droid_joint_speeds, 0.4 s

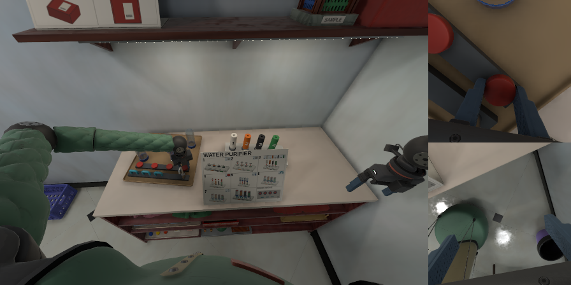R joints 101 99 -112 137 -100 84 -141, 438 -500 316, 0 0 -100, 0 -100 0, 110. L joints 67 52 -103 109 65 -66 97, 631 250 35, 0 0 -100, 54 -84 0, 36. Torso joints 861. Base. Head 7 47. Camera 139 7 820, 67 8 -74, 12 -99 0

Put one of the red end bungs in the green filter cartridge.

[0.00, 0.00, 0.00, 0.00, 0.00, 0.00, 0.00, 0.00, 0.02, 0.02, 0.01, 0.03, 0.01, -0.03, 0.00, 0.77, 0.000, 0.000, 0.000, 0.000, 0.00, 0.00]
